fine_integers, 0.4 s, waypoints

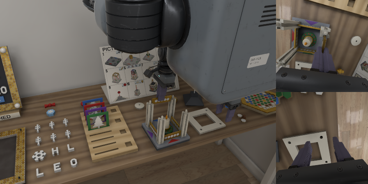R 240 -289 66, 0 0 -100, -100 1 0, 56. L 348 -9 170, 0 9 -100, 100 -1 0, 5. Base. Camera -377 420 749, 76 -34 -55, -40 -92 2
24044,-28863,6619,-22062,22343,4,5552,34830,-881,16951,-21894,-21633,-1018,489,0,0,0

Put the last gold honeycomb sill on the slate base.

24014,-28908,6619,-22063,22345,2,5607,34805,-624,11543,-22273,-22175,50,0,-6,2,-3
